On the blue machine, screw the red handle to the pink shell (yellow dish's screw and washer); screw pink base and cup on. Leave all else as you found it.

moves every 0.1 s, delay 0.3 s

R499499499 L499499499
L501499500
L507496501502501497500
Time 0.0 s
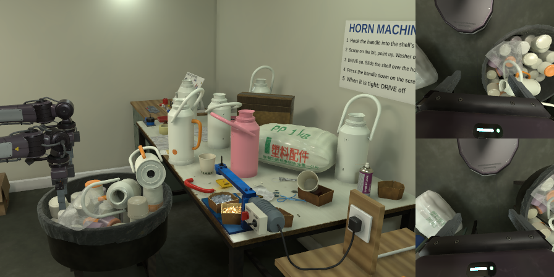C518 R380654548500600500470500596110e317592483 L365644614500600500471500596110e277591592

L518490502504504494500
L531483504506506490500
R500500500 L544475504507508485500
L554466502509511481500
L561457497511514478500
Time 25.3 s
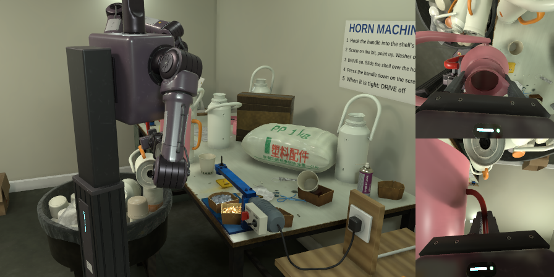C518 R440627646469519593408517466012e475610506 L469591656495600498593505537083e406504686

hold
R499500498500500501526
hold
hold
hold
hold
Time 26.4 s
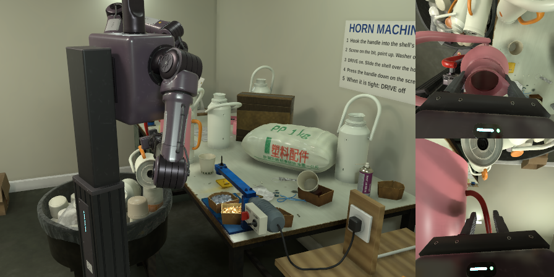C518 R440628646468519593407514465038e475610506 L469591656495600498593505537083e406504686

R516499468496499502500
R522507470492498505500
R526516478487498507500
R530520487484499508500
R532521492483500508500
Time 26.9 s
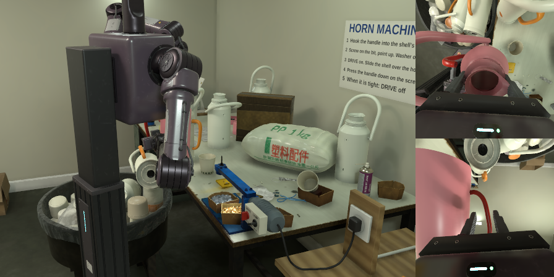C518 R445627637467521592407512465038e479606498 L469591656495600498593505537083e406504686

R534520497483502507500
R535519501483503506500
R535518505483504506500
R535517509483506505494
R536517512483507503500
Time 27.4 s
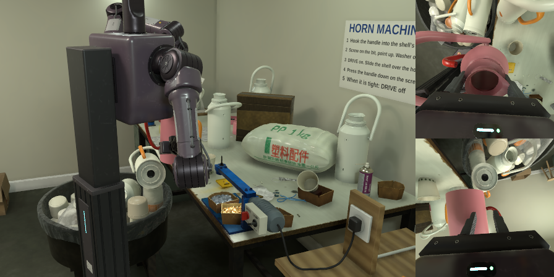C518 R461637630463542583407488464038e491605496 L469591656495600498593505537083e406504686

R535516514484508502482
R533514515484509501500
R532514515484510500496
R532514516485511499500
R531514516485511498500
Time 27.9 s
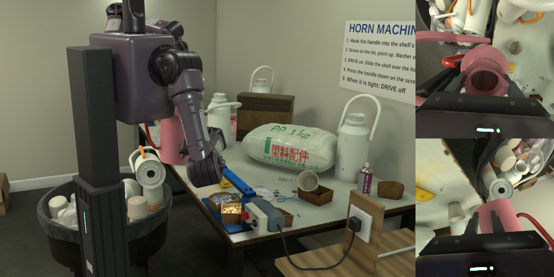C518 R481647636467563570406471482020e500610511 L469591656495600498593505537083e406504686

R530513515486511497500
R529513515486512496500
R528514514486512495500
R527514513487512495500
R526515511487512494500
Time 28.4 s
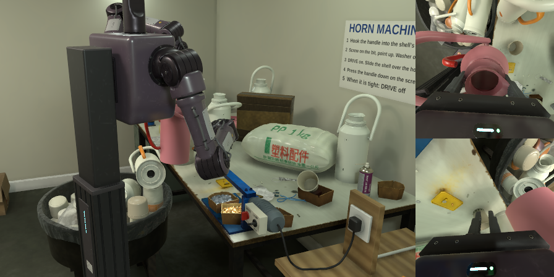C518 R499655645482582554404472510016e505612531 L469591656495600498593505537083e406504686

R525516509488512493500
R522517507489511493500
R520517505490510494500
R514512504492508495500
R509507501495505497500
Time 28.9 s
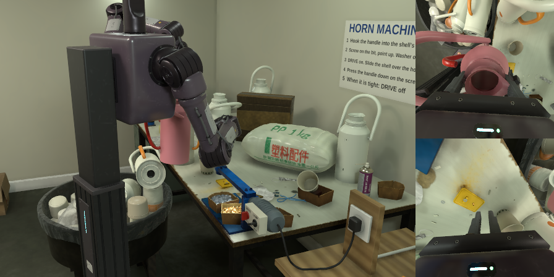C518 R514664653501594534408488537016e508609549 L469591656495600498593505537083e406504686

R504502499
R501500499500500499500
hold
hold
R500504499
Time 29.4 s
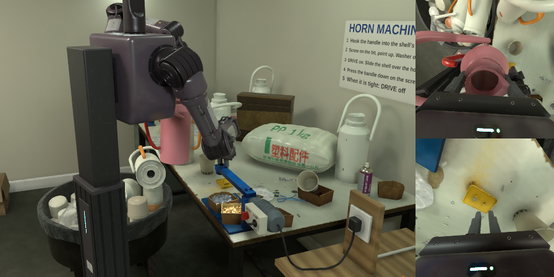C518 R521670655511597521413500548016e509606557 L469591656495600498593505537083e406504686

R500510499
R500514498501501500500
R500515498
R500514498
R500512498
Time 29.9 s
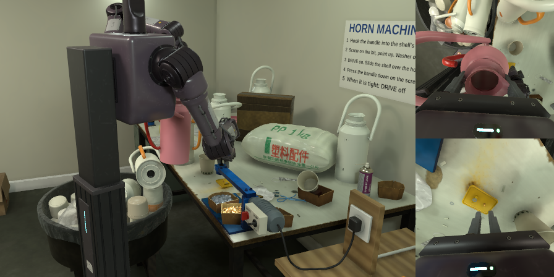C518 R521672655512597521412500548016e510606558 L469591656495600498593505537083e406504686

R499510498
R500508499
R500503499
hold
R499499498500500500484
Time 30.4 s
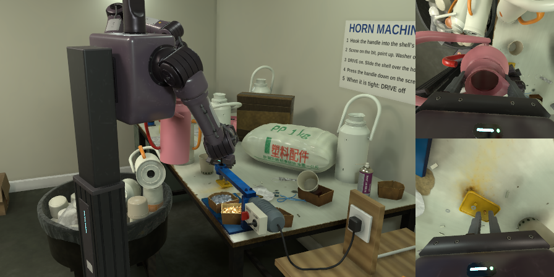C518 R521680655512597522413500549016e511605557 L469591656495600498593505537083e406504686

hold
hold
R500499499
hold
hold
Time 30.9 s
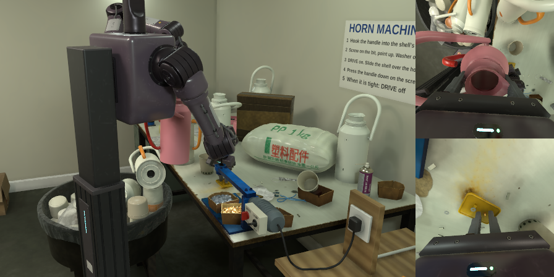C518 R521681654512597522413500549015e511605558 L469591656495600498593505537083e406504686

hold
hold
R500493499
R500486498
R499478495502502498500
R499471491504504496500
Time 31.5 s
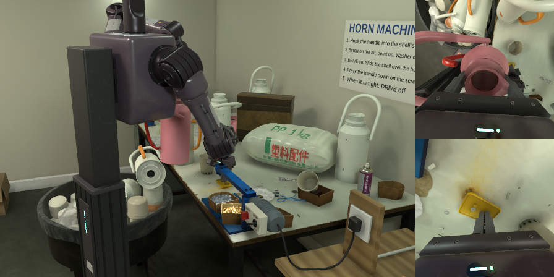C518 R521681655512597521413500549002e511605558 L469591656495600498593505537083e406504686

R498468485507507492500
R497467478508510490500
R494464471506512491500
R493461467504512492500
R494460466501511494500
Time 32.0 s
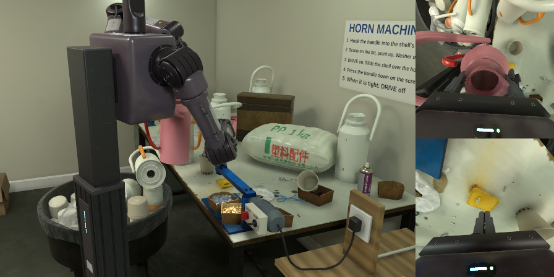C518 R520667650522594528417503556002e512607549 L469591656495600498593505537083e406504686

R495460466499510497500
R495461465498509500500
R496461464498507502500
R498463465497504506500
R500467465497502509500
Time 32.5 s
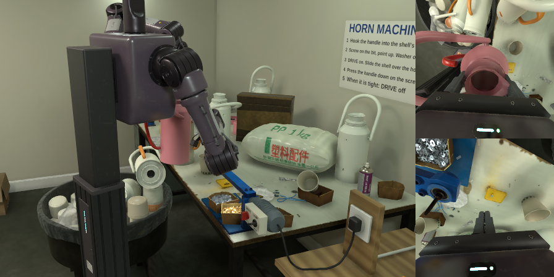C518 R517645632537589525431508572002e512609533 L469591656495600498593505537083e406504686

R501477469497501510500e440507502
R501486474496501510500
R500494481496501508500
R500498487497501506500
R500499493
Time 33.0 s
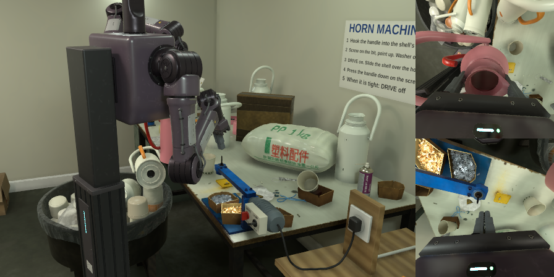C518 R516629615525595520434502575002e485615527 L469591656495600498593505537083e406504686

R500499497
hold
hold
R500505499
R500510500500499500500
